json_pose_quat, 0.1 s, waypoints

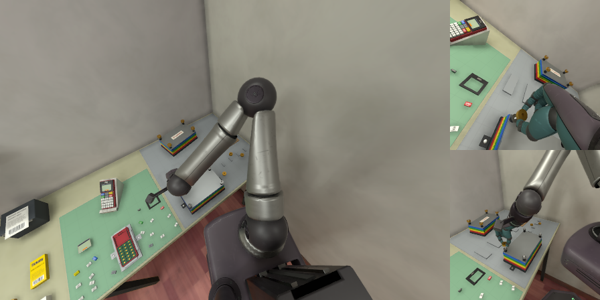R 357 265 976, 0 0 -100, 95 30 0, 8, tips 15 32 124, 15 64 125, 7 45 63, -10 42 56, -22 42 51. Base. Camera 13 134 1639, 58 -17 -80, -28 -96 0
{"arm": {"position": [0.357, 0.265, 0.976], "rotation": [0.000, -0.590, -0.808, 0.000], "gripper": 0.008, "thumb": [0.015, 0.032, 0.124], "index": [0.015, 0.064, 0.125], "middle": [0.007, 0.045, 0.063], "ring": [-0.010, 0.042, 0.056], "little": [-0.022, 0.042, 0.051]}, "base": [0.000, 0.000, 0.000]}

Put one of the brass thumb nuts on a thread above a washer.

{"arm": {"position": [0.358, 0.265, 0.968], "rotation": [-0.002, -0.590, -0.807, 0.000], "gripper": 0.000, "thumb": [0.017, 0.047, 0.119], "index": [0.017, 0.050, 0.121], "ring": [-0.010, 0.041, 0.057], "little": [-0.021, 0.041, 0.051]}, "base": [0.000, 0.000, 0.001]}
